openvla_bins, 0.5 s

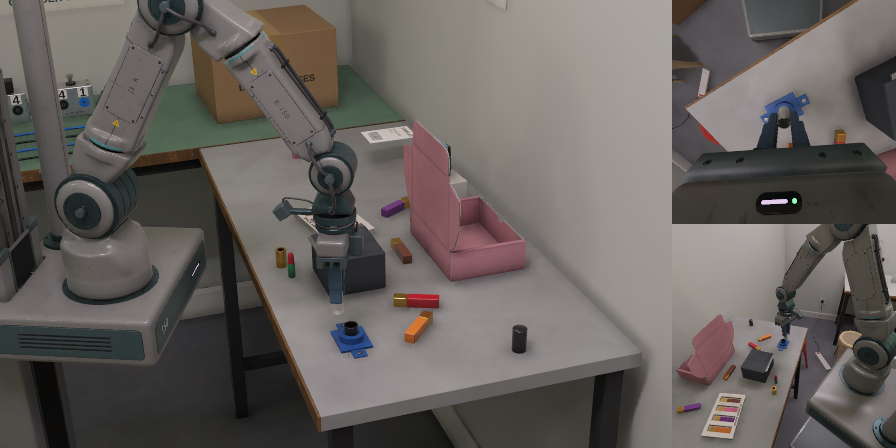R 2 114 1708, 3 90 44, 13 -43 89, 17. Base. Camera 941, -4 -90 -44

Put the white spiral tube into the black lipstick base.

141 132 128 128 128 128 28 128 128 128
